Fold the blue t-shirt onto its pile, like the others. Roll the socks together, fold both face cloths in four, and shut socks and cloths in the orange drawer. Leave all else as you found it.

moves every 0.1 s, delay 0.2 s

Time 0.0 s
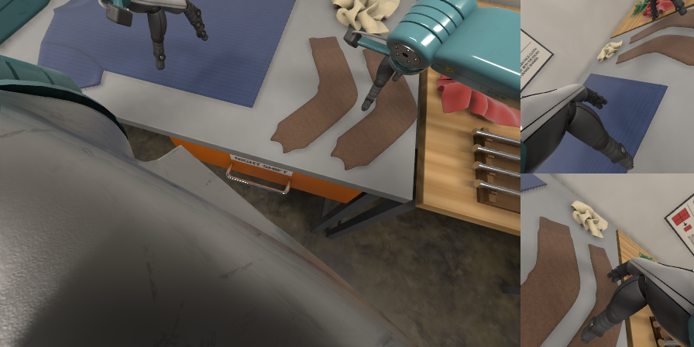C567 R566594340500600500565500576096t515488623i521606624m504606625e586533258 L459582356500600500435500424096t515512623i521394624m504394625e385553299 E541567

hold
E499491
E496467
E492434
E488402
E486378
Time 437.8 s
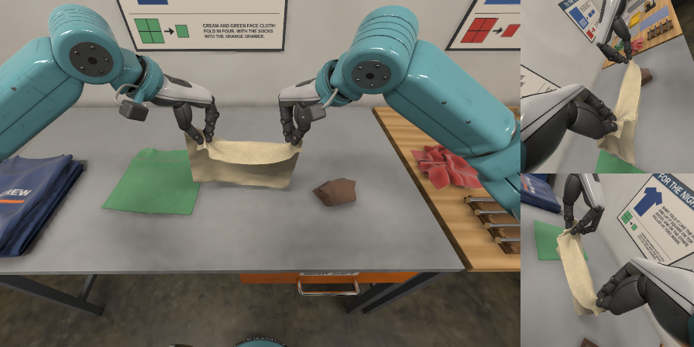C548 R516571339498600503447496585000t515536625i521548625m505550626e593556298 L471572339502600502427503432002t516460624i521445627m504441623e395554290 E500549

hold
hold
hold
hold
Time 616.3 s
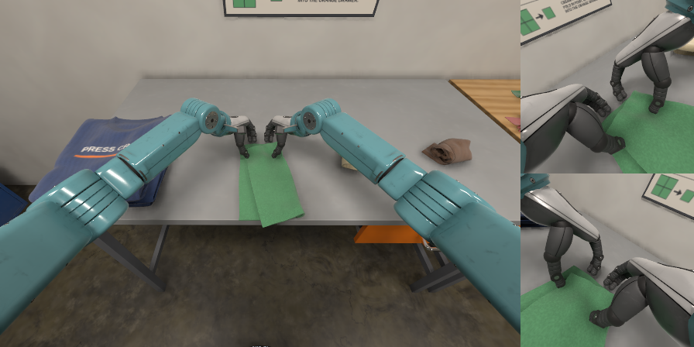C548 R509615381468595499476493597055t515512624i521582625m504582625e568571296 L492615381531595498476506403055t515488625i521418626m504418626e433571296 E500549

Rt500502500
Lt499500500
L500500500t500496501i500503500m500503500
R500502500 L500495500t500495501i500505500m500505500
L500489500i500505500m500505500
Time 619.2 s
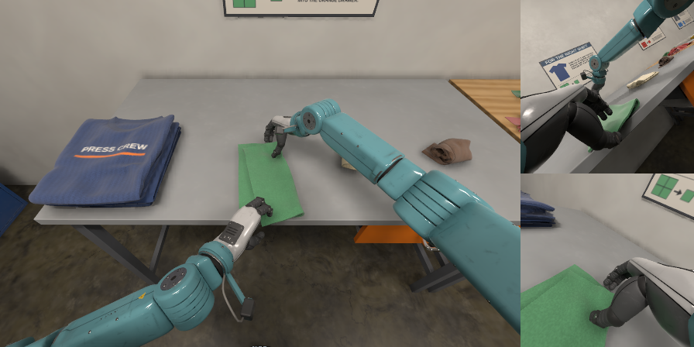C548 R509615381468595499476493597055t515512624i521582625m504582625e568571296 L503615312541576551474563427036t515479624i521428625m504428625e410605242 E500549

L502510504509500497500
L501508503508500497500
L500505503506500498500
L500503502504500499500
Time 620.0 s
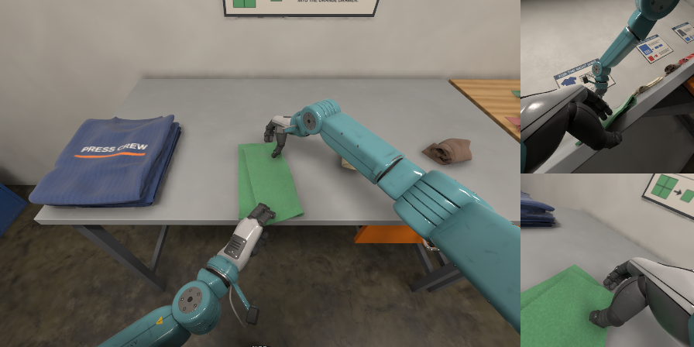C548 R509615381468595499476493597055t515512625i521582625m504582625e568571296 L504620315545563563478576439036t515479624i521428625m504428625e415609231 E500549

L499500501502500499500
Rt500499500 L500499501503500499500t500496500i500504500m500504500
L500498502503500499500t500497500i500504500m500505500
L501499502503500499500t500497500i500504500m500505500
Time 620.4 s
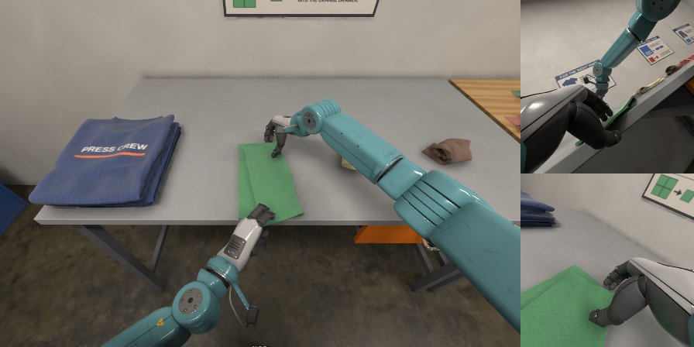C548 R509615381468595499476493597055t515512625i521582625m504582625e568571296 L504619315546561565479578441029t515475624i521431625m504431625e416609230 E500549

L501499502502500499500t500497500i500504500m500505500
Rt500499499 L500498502t500497500i500504500m500505500
L500497502t500497500i500504500m500505500
Rt500498499 L501496501498500501500t500496500i500504500m500505500
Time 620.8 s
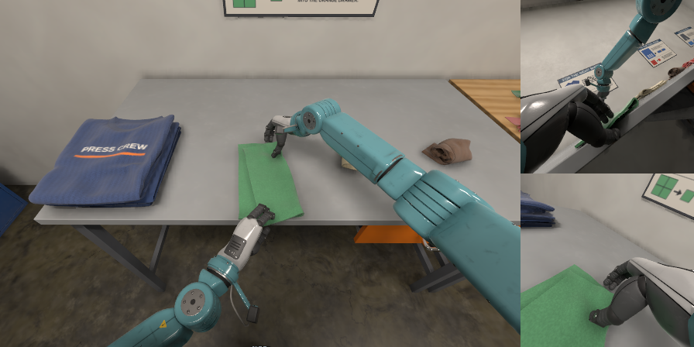C548 R509615381468595499476493597055t515512625i521582625m504582625e568571296 L505619316547558566480580444021t515472624i521436625m504436625e417609229 E500549

L501496501497500501500i500504500m500505500
L500497501497500501500t500496500i500504500m500506500
L500497501497500501500t500496500i500504500m500506499
Rt499499501 L501497501497500501500t500496500i500505500m500506499
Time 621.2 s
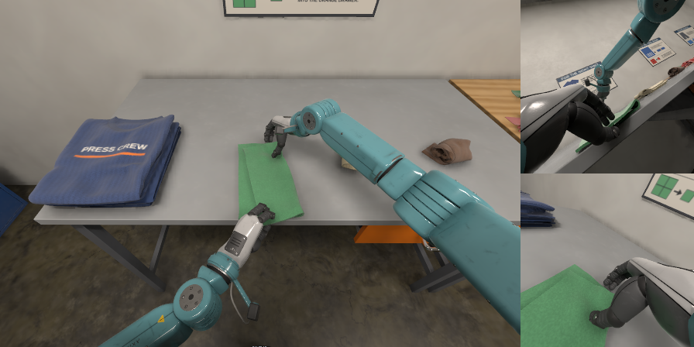C548 R509615381468595499476493597056t515511624i521582625m504582625e568571296 L505617316546561565479578441011t516468624i521441625m504443626e416609232 E500549

L501498500497500501500t500496500i500505500m500506499
L501499500498500501500t499496500i500505500m500505500
L500499499498500501500t500496500i500505500m500505500
L500500499498500501500t500494500i500506499m500505499
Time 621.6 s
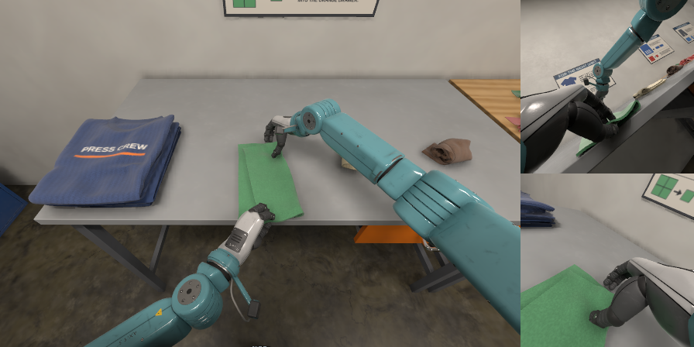C548 R509615381468595499476493597056t515512624i521582625m504582625e568571296 L505616316545564562478576438002t515465625i521446626m504448626e415608235 E500549

Lt500493500i500507499m500505499
Lt501489497i500508497m500506497
Lt502474489i498518492m501512494
Lt505460479i496526486m502517490
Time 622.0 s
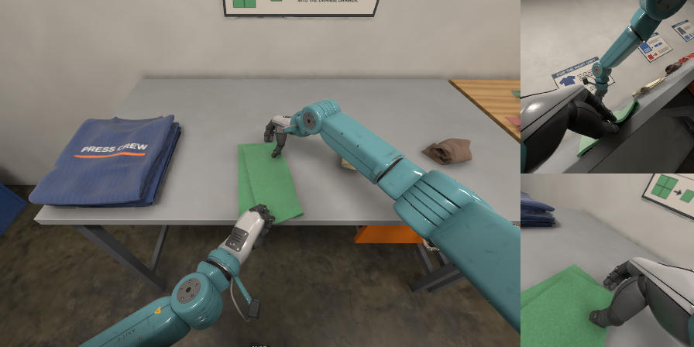C548 R509615381468595499476493597055t515512624i521582625m504582625e568571296 L505616316545565561477574437000t515464626i521449626m503449627e414608236 E500549

Lt506456476i496527484m503518489
Lm503517490
L500500501t505458477i496527485
L500496501499500500500
Rt500499500 L499492502
L498488503498500501500
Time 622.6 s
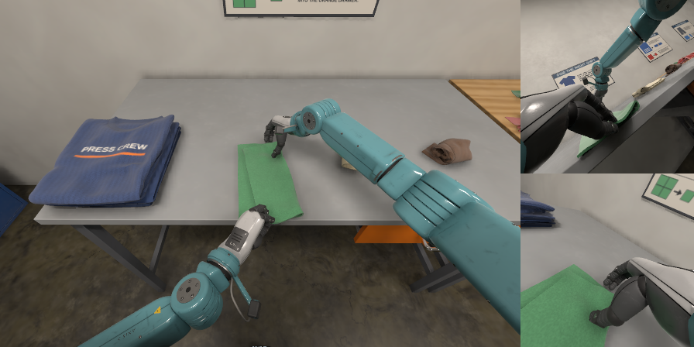C548 R509615381468595499476493597056t515512624i521582625m504582625e568571296 L505616316545565561477574437000t515463625i521451625m503450627e414608236 E500549

L497486505497500501500
L496486505497500501500
L495489505497500501500
L494492505497501501500
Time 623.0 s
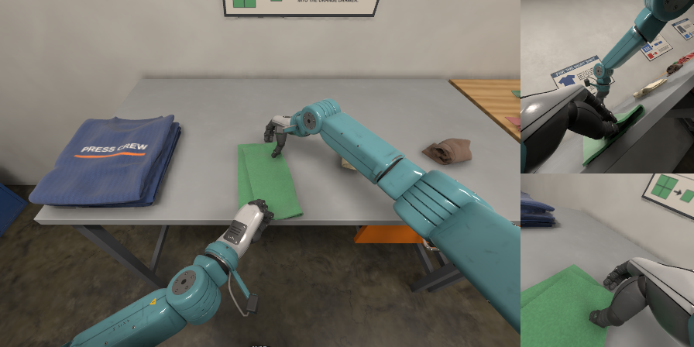C548 R509615381468595499476493597055t515512624i521582625m504582625e568571296 L504611317544568559477572435000t515463625i521451625m503451627e412606242 E500549

L493495505498502501500
L490497506498502501500
L487498507498503501500
L486498506498504501500e479485510
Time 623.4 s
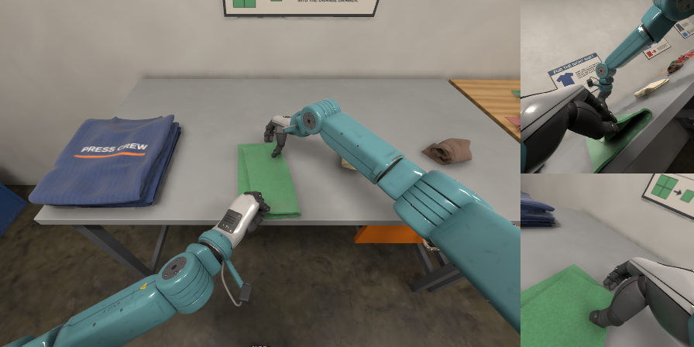C548 R509615381468595499476493597056t515512624i521582625m504582625e568571296 L501608319544571556474569432000t515463625i521451625m503451626e408603246 E500549

L486499505499504500500e480486508
L488502503
L490504501501502500500
L491508500501502500500
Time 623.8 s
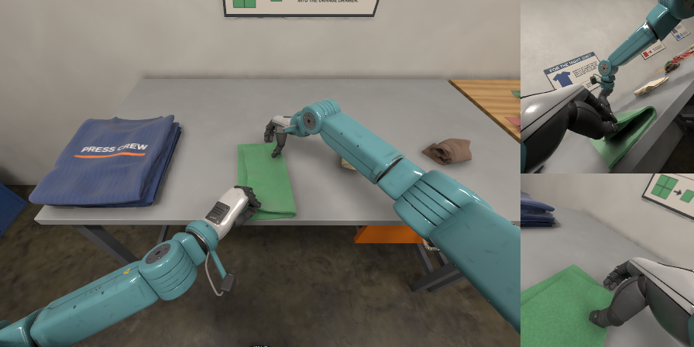C548 R509615381468595499476493597055t515512624i521582625m504582625e568571296 L496608321546572552470567432000t515463625i521451625m503451626e400598249 E500549

L492512500501502499500
L495512500501502499500
L497509500
L498505500
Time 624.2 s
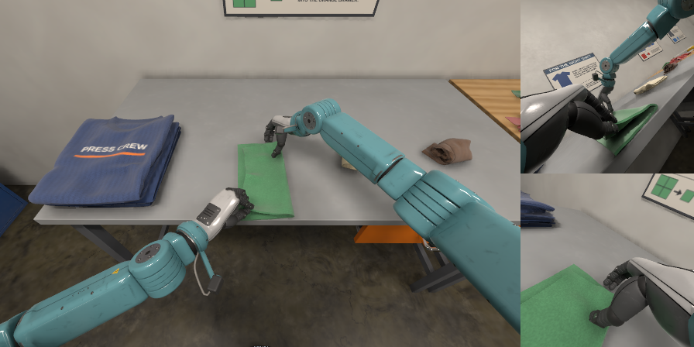C548 R509615381468595499476493597056t515512624i521582625m504582625e568571296 L492611321548571551469569434000t515463625i521451625m503451626e397597245 E500549

L499502501501500500500
Rt499499500
hold
hold
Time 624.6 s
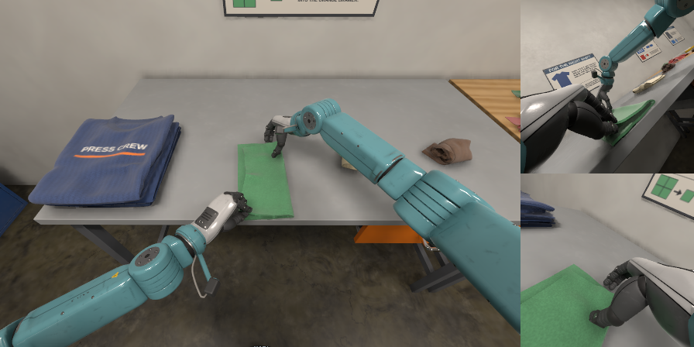C548 R509615381468595499476493597055t515512624i521582625m504582625e568571296 L492613321549570552469570435000t515463625i521451625m503451626e398598244 E500549

hold
R500497500 L500501500498500500500t505462480i497523487m502512492
R500492500 L500501501497499501500t502482492i499502498m501498497
R500489500 L500501501494499503500t500507498i500483501m501483500
R498489500501500500500 L499501501491499504500t500517500i500480501m500480500
R493492500502500499500t501500500 L499501501489499505500t500520500i500478499m501482499
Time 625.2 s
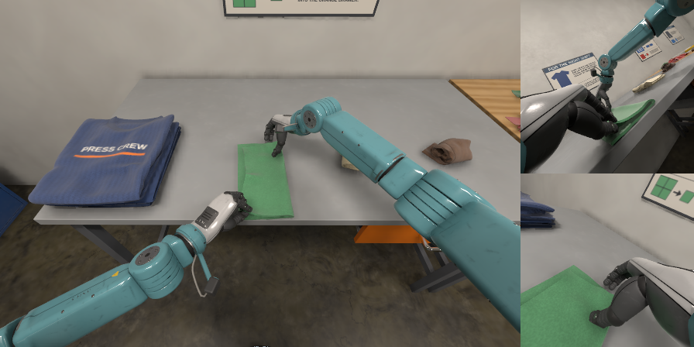C548 R509613381468595499476493597056t515511624i521582625m504582625e569570296 L492613322547572550469567433000t515462624i521448626m503448625e397597247 E500549

R485496500503500499500 L499500500488499506500t500513500i500489499m500490499
R478499500504500499500 L499502499487499507500t500507500i500496499
R473500500504501499500t500501500 L499502500486499507500t499505501m500499501
R471500500504501498500 L500501500486499506500
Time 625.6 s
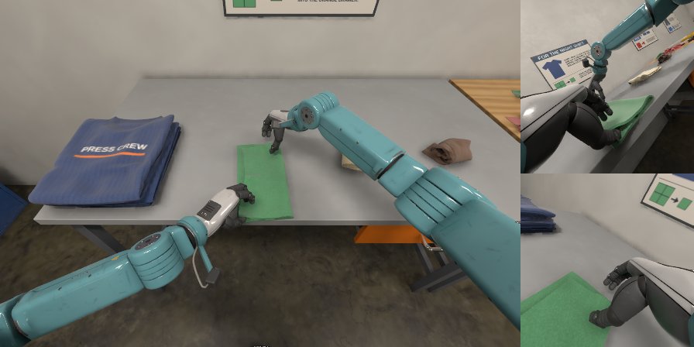C548 R505610381469595502476490597056t515511624i521582625m504582625e566570297 L491614321541583538465553423035t516478624i521427625m504428625e396592256 E500549

R472499500504500498500 L499500500487499506500t500499500i500501500e503488522
R478499499504500499500 L499501499490499505500t500498500
R486500499504500499500 L499502499493499503500t500498500
R494503500 L500503498495499502500
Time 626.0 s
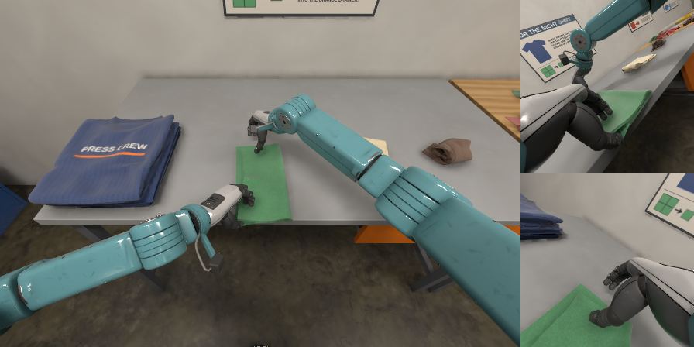C548 R494610381471596507476486596056t515512624i521582625m504582625e559570297 L490615321533591523463536414039t515481624i521427625m504427626e397589263 E500549

R497505500 L499503499497499501500
R499508500 L499503499498499501500
R500509500 L499503500498499501500
R501508500 L500503501498499501500
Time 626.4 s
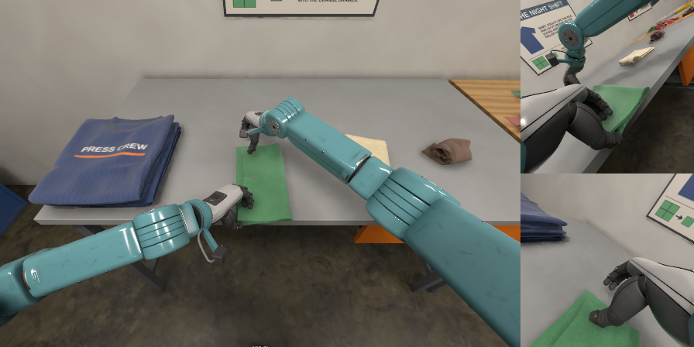C548 R491611381472595510476483596056t515512624i521582625m504582625e556570296 L490616320530594517463527411036t515479624i521428625m504427626e398587266 E500549

R501506500 L500503501498499501500
R500504500
hold
R500502502
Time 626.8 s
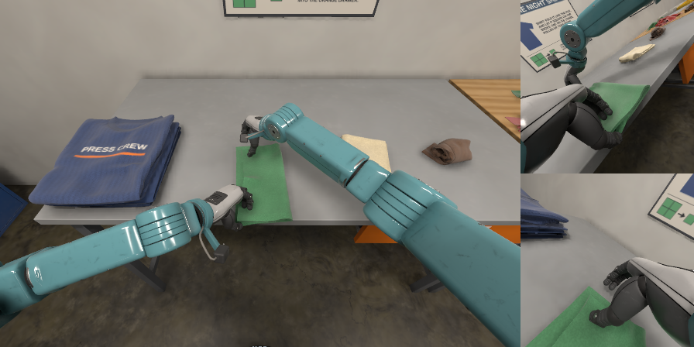C548 R491614381472595510476483596055t516512624i521582625m504582625e556571296 L490617320528595514464525410036t515479624i521428625m504427625e398588267 E500549

R500502503t499499500
R499502504 Lm500501499
R498502505
R498502506t499502500
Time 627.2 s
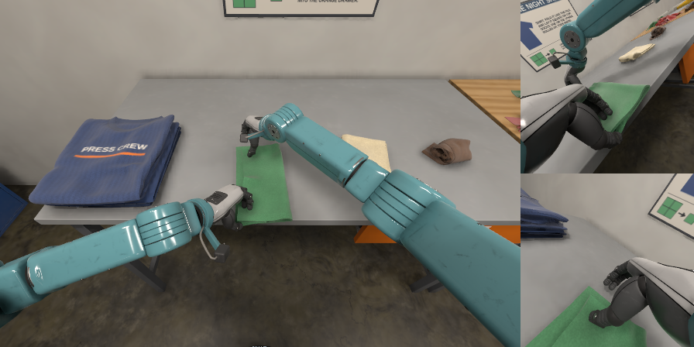C548 R490614382472595510476483596057t516511624i521582625m504582625e554571296 L490617320528595514464525410037t515479624i521428625m504427625e398588267 E500549

R499502506e495492503 Lm499502500
R499502506t499504500e496491504 Lt500497499i500501500m500500501
R499502507t499505500e495492503 L500502500t500493499i500503500m500501500
R499502506e495494502 Lt500490498i500505499m500503499
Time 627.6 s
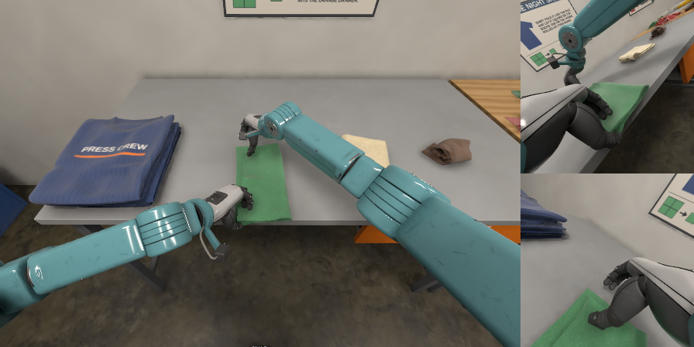C548 R490614384472596510476483596059t516509624i521582625m504582625e552567298 L490617320528595514464524410037t515479624i521428625m504427625e398588267 E500549

R499501505t499506500e496495501 Lt500493499
Rt499507500e498498500 Lt500497500m500503500
Rt499508500 Lt500501500i500500501
Lt500503501
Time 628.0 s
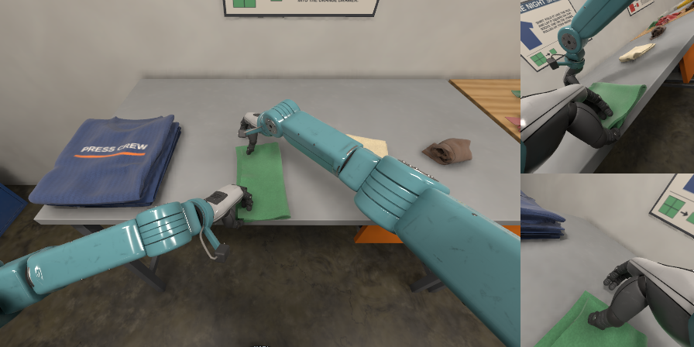C548 R489614385472596510476483596058t516509624i521582625m504582625e550565298 L490617320528595515464525410026t515470623i521432624m504427625e398588267 E500549

Rt498506499
hold
Lt500501500
Lt500501500
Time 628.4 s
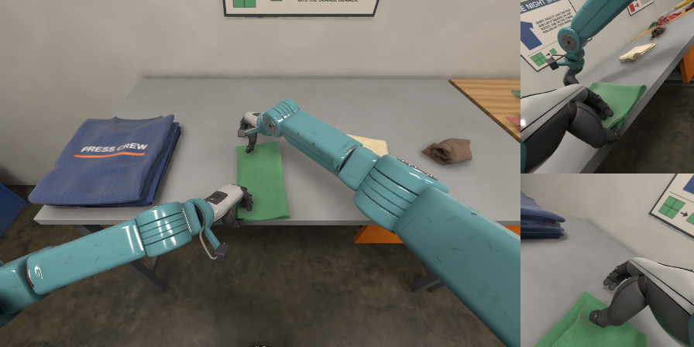C548 R489614385472595510476483596055t515513624i521582625m504582625e550565298 L490617320528595515464525410029t515473624i521432625m504427625e398588267 E500549

Rt499503500 Li500499500
hold
R501499501t500504500i500495500m500495500 L500502500499500500500t500502500
R501493501t501507500m500497500e505494502 L500502500497499500500t500505500i500496500m500500501
R500487501t500501500i500499500m500499500e507491504 L500501500496498500500t500508501i500493500m500497500
R499483500t500503500i500497500m500498500e507491504 L500501499496498501500t500508501i500492500m500496500
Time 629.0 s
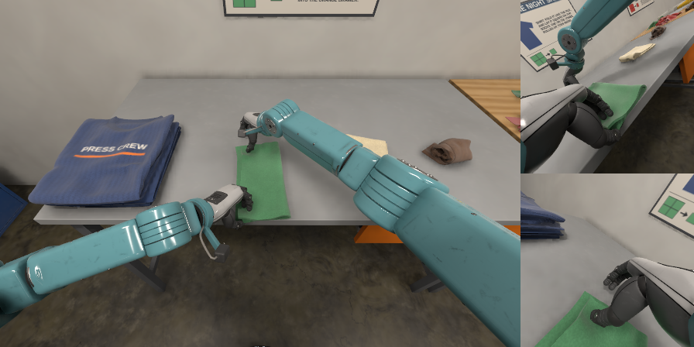C548 R489614385472596510476483596050t515515624i521579625m504580625e551564299 L490617320528595514464524410031t515475624i521431625m504427625e399587267 E500549

R501484497t500498500i500499500 L500501498496498500500m500496500
R505488491500499500500 L500501498496498500500t500503500
R510493481500498500500 L500501498495497500500m500498501
R515495470500498500500 L500501499495497500500
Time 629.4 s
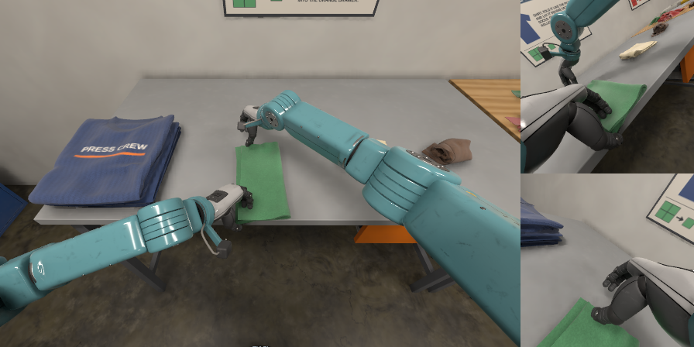C548 R490607385472595510476483596045t515517624i521577625m504578625e557562300 L490617319528596510467519408045t515483625i521423625m504423625e400587268 E500549

R519496461500498500500 L500501499
R522496454500498500500
R523497450499497500500
R522498449
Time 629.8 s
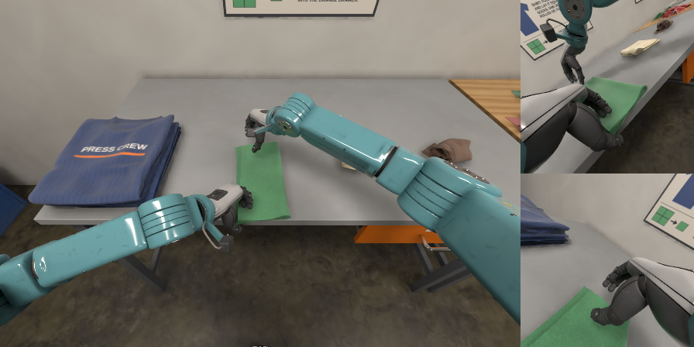C548 R497605371472595511474482595046t515516624i521577625m505577625e576569296 L490616319528596506470515406047t515484624i521422625m504421625e400588268 E500549

R520499451499498500500 Lm499501500
R517500454499498500500
R515502456498498500500 Lm499502500
R513505456 Lm500502500
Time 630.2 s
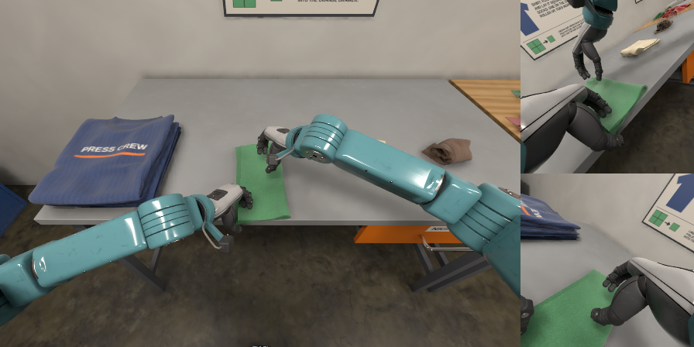C548 R505604353472595510471482594046t515516624i521577625m505577625e589572289 L490616319528596506470515406047t515484624i521422625m504421625e400587269 E500549

R512508456498500499500
R510510457498500499500 Lm500503500
R508511463
R506512472498500500500
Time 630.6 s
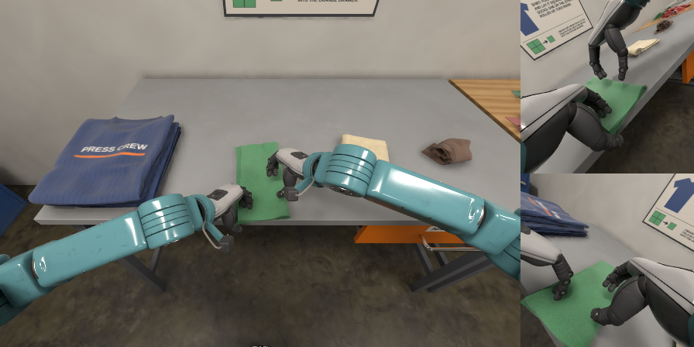C548 R511605334472596508470483594046t515516624i521577625m505577625e600576281 L490616319528596506469515406047t515484624i521422625m504421625e400588269 E500549

R504512482498500499500e507502491
R501512491e503501496 Lm500503500
R500512496
R500513498
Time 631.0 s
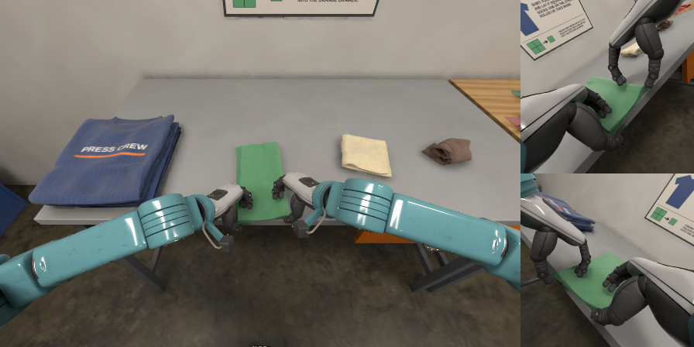C548 R514611321473596506470485594046t515516624i521577625m505577625e605579274 L490616319528596506469515406046t515484624i521422625m504422625e400588269 E500549

R500511499 Lm500503500
R500508500
R500506499501500501500 L500503498
R501504496503500501500 L500504496502500499500
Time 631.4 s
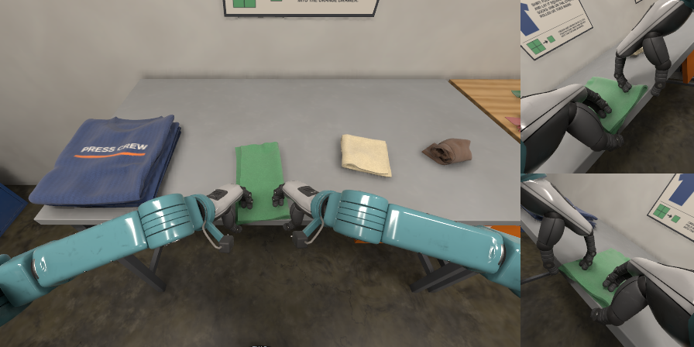C548 R514616320473596506470486594046t515516624i521577625m505577625e604581273 L490616319528596507470515406046t515484624i521422625m504422625e400588269 E500549

R501504493504500501500m499501500 L500504494504500499500
R500504493505500502500 L499504493505500498500m500503500
R500504492506500502500m499499500 L499504493506500498500
R500504492507500503500m500498500 L500505492507500497500
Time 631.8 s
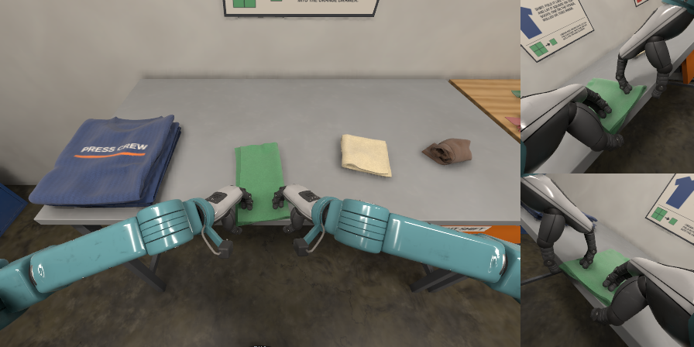C548 R514617319471595510470481594047t515516624i521577625m504579625e606582270 L490617318529595510470519407046t515484624i521422625m504422625e400588267 E500549

R500505492509500503500m500497500 L500506493509500497500
R500506492511500504500 L500506493511500496500e494507480
R500506493512500504500m500496500 L500507494512500496500m500504499
R500506495513500504500 L500507495512500496500
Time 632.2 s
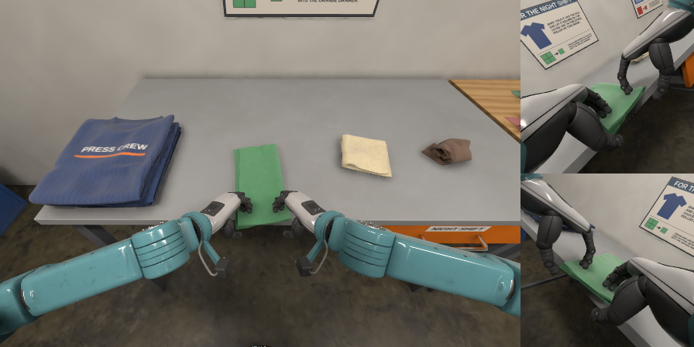C548 R514617316468592521471469591047t515516624i521577625m504579625e607585264 L490618316532592521471531409046t515484624i521422625m504422626e398591260 E500549

R500506496513500504500 L500507497512500496500
R500506497512500504500m500496499 L500506497513500495500
R500506498512500504500 L500506497513500495500
R500506498513500504500e498509480 L500506498513500495500
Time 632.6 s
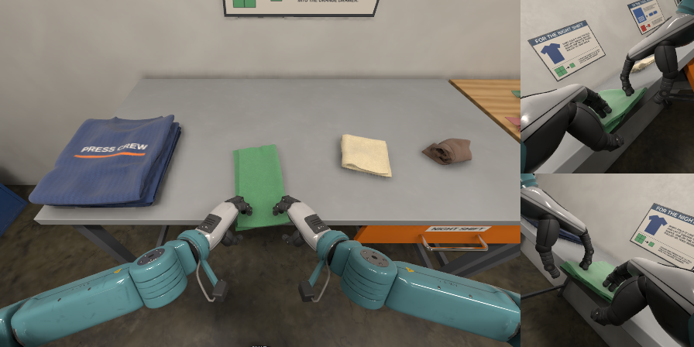C548 R514619315462584539474449582047t515516624i521577625m504578626e608591252 L490619315538584539473550418046t515484624i521422625m504423625e396596248 E500549

R500506498513500505500 L500506499513500496500
R500506498513500505500 L500506499513500496500e508510475
R500506499510500503500m501497500 L500506498510500497500
R500504499505500501500 L500504498505500498500
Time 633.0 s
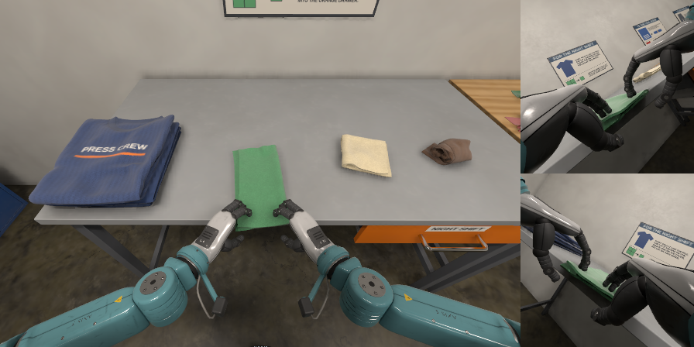C548 R513620315457574552477435573046t515516624i521577625m504577625e608594246 L490621315543574552477565428046t515484624i521422625m504423625e398599240 E500549

hold
Lm500503500
R499501500
R499501499500500501500t500504500i500495500m500494500 Lt500495500i500505500m500501500
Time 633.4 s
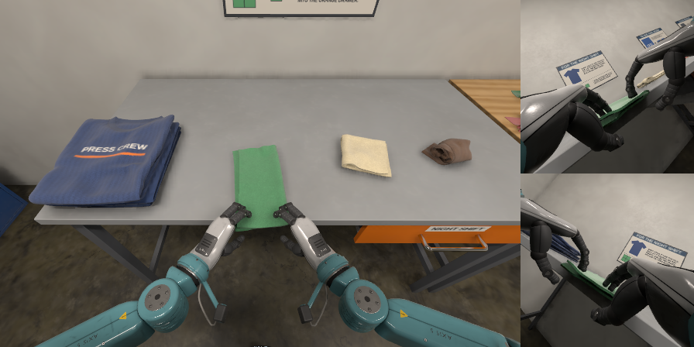C548 R513621315456567559479428566047t515516624i521577625m505578625e606596241 L490621315545567559479572434046t515484624i521422625m504423625e400601235 E500549

R499501498501500501500 L501501499501500500500m500501500
R499501498502500501500t500504500i500495500m500498500 L501501498502500499500t500495500i500505500m500501500
R499501499503499501500t500504500i500495500m500500499 L501501499503501499500t500496500i500505500m500501500
R499500500503499501500i500495500 L501500500503501499500t500496500i500505500
